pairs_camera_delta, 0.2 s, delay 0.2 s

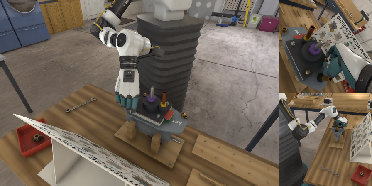R -22 52 545, -2 79 61, 0 61 -79, 6, tips 17 31 105, 18 62 107, 7 43 72, -10 40 64, -22 40 57. Base. Camera 562, 1 -79 -61

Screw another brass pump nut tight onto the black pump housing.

position x=+3 y=+0 z=-1 rotation rx=+0.0 ry=-3.2 rz=-2.8 grip=-1 thumb thumb_x=+0 thumb_y=+1 thumb_z=+0 index index_x=+0 index_y=+0 index_z=+0 middle middle_x=+0 middle_y=+0 middle_z=+0 ring ring_x=+0 ring_y=+0 ring_z=+1 little little_x=+1 little_y=+0 little_z=+1 | base forward=+0 left=+0 turn_left=+0.0
